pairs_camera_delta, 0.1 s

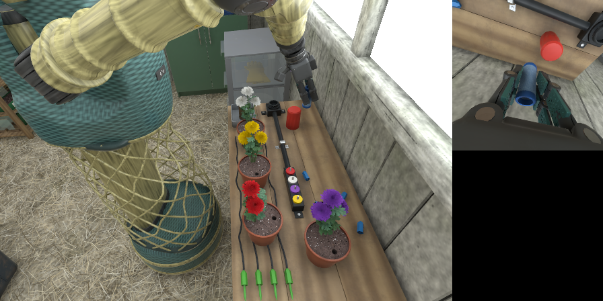R 286 -194 854, 46 62 63, -2 -70 71, 29. Camera 657, -9 -71 -70

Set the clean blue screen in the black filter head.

position x=-22 y=-36 z=+42 rotation rx=+0.3 ry=-0.1 rz=-0.1 grip=-6
